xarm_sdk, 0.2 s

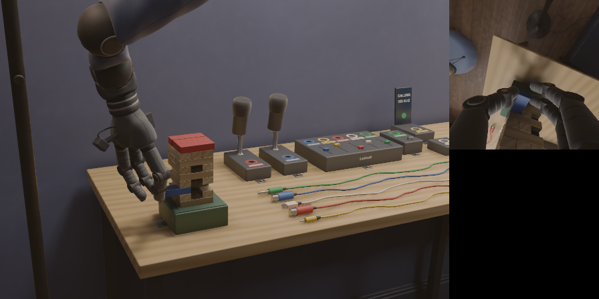R 685 -754 97, -25 -6 -97, 56 -83 -9, 20, tips 0 -22 177, 15 21 178, -15 21 178. Base. Camera 678 307 532, -13 -94 -31, -99 13 0
arm.set_servo_cartesian([684.8, -753.8, 96.5, -174.8, 13.9, 35.3])
arm.set_gripper_position(112)
arm.move_thumb(0.0, -21.6, 176.9)
arm.move_index(15.2, 20.6, 177.7)
arm.move_middle(-15.2, 21.2, 178.1)
base.move(0.0, 0.0, 0.0)

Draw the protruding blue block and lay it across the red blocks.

arm.set_servo_cartesian([687.8, -752.9, 96.5, -174.8, 13.9, 35.3])
arm.set_gripper_position(104)
arm.move_thumb(0.0, -20.8, 176.7)
arm.move_index(15.2, 20.7, 177.7)
arm.move_middle(-15.2, 19.9, 178.0)
